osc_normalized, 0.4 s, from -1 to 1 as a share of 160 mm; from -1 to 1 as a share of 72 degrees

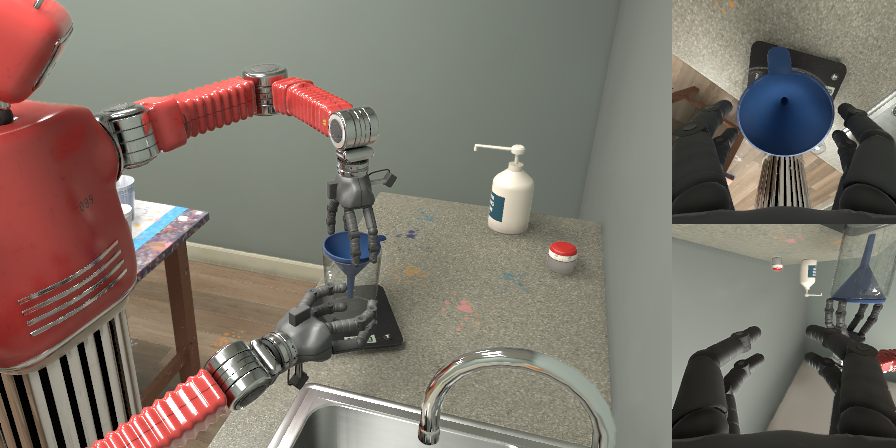R 507 183 198, 35 94 0, -94 35 0, 49, tips 18 -33 146, 18 33 147, -18 33 147, -18 -33 146. L 400 416 179, -1 0 -100, 71 -71 -1, 118, tips 18 68 146, 18 -66 147, -18 -65 147, -18 70 147. Camera 841 -622 794, -37 81 -45, 91 42 0

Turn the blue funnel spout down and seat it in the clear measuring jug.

[0.000, 0.000, 0.000, 0.000, 0.000, 0.000, 0.22, 0.000, 0.000, 0.000, 0.000, 0.000, 0.000, 0.000, 0.000, 0.000, 0.000, 0.000, 0.000, 0.001, 0.006, 0.060, 0.000, 0.000, 0.000, -0.96, 0.000, 0.015, 0.006, 0.000, -0.025, -0.001, 0.000, -0.032, 0.000, 0.000, 0.015, 0.000]
